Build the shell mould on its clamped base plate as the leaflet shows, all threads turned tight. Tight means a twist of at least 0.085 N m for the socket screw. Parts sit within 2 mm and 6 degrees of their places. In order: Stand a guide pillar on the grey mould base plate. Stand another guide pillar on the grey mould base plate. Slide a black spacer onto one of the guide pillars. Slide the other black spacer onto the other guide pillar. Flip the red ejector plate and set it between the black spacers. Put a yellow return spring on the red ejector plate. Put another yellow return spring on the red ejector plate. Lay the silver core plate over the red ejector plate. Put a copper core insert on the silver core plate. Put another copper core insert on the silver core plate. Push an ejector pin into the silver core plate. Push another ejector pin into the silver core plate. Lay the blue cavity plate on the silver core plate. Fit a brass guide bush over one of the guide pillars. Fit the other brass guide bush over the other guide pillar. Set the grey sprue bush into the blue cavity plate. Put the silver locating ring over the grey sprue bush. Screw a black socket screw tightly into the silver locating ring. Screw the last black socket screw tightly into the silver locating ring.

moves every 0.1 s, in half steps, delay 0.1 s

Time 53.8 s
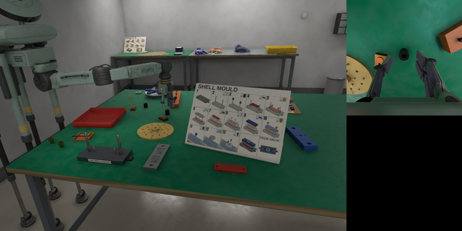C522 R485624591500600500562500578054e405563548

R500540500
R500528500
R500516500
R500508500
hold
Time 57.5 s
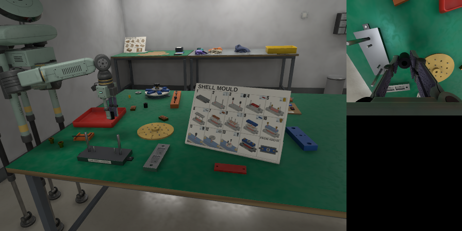C522 R418600503501600500540499591026e333551485

R438482417497496501500
R447482426
R453484436500498500500
R462488448
R468492458
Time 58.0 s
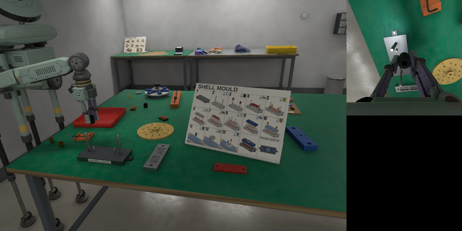C522 R403595483501600500538500593026e315552484

R478494470
R485494481
R494496490
hold
R500500500
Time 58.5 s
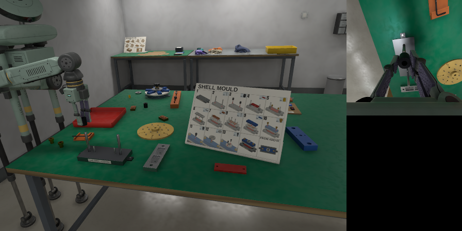C522 R398594476501600500538500593026e310552484

hold
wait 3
R500512500
R500524500
R500532500
R498536499499500502500
